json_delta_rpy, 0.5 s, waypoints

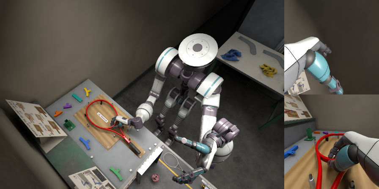R 587 -273 63, 54 -29 -79, -10 -95 28, 5, tips 23 50 152, 30 76 154, 6 76 154. L 714 324 906, 69 -71 16, -71 -63 31, 119, tips 21 14 152, 30 -130 154, 6 -130 154. Base. Camera 961 321 1596, -44 -35 -83, -68 73 5

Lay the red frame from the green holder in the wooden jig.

{"right": {"position": {"x": -2.5, "y": -0.2, "z": -8.9}, "rotation": {"roll": -0.2, "pitch": -0.8, "yaw": 2.6}, "grip": 0.00, "thumb": {"thumb_x": 2.8, "thumb_y": 24.4, "thumb_z": -10.7}, "index": {"index_x": -0.9, "index_y": -18.4, "index_z": -6.7}, "middle": {"middle_x": 0.5, "middle_y": -9.6, "middle_z": -4.3}}, "left": {"position": {"x": 0.1, "y": -0.5, "z": -0.8}, "rotation": {"roll": 0.0, "pitch": 0.1, "yaw": 0.0}, "thumb": {"thumb_x": -0.1, "thumb_y": 0.0, "thumb_z": 0.0}}}
